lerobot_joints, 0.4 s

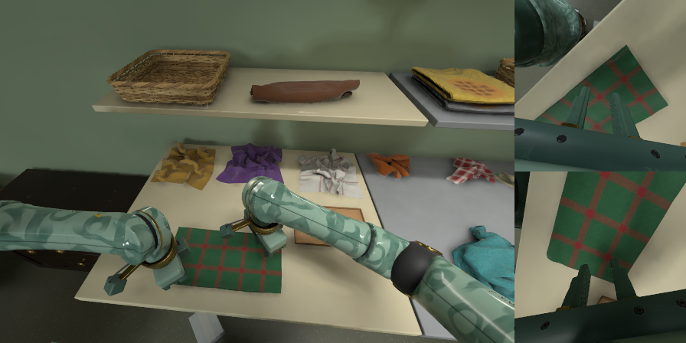R joints 51 8 -70 100 97 -135 0, 364 15 891, -1 0 -100, 79 62 -1, 30. L joints 67 58 -97 139 82 -97 62, 286 213 892, 7 -1 -100, 79 61 5, 30. Torso joints 372. Base. Head 6 46. Camera 134 8 1410, 69 7 -72, 10 -99 0
{"right_j1.pos": 50.8, "right_j2.pos": 7.7, "right_j3.pos": -69.8, "right_j4.pos": 99.9, "right_j5.pos": 97.3, "right_j6.pos": -134.8, "right_j7.pos": -0.1, "right_grip.pos": 28, "left_j1.pos": 66.9, "left_j2.pos": 58.5, "left_j3.pos": -97.1, "left_j4.pos": 138.9, "left_j5.pos": 81.7, "left_j6.pos": -96.7, "left_j7.pos": 61.6, "left_grip.pos": 27, "t1.pos": 371.8, "forward.pos": 0.0, "left.pos": 0.0, "turn_left.pos": 0.0, "pan.pos": 5.8, "tilt.pos": 45.8}

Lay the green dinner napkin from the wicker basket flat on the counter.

{"right_j1.pos": 51.3, "right_j2.pos": 2.4, "right_j3.pos": -67.5, "right_j4.pos": 92.1, "right_j5.pos": 94.5, "right_j6.pos": -134.0, "right_j7.pos": -19.2, "right_grip.pos": 30, "left_j1.pos": 66.5, "left_j2.pos": 52.9, "left_j3.pos": -97.1, "left_j4.pos": 139.1, "left_j5.pos": 81.7, "left_j6.pos": -100.6, "left_j7.pos": 83.3, "left_grip.pos": 30, "t1.pos": 371.3, "forward.pos": 0.0, "left.pos": 0.0, "turn_left.pos": 0.0, "pan.pos": 5.8, "tilt.pos": 45.9}
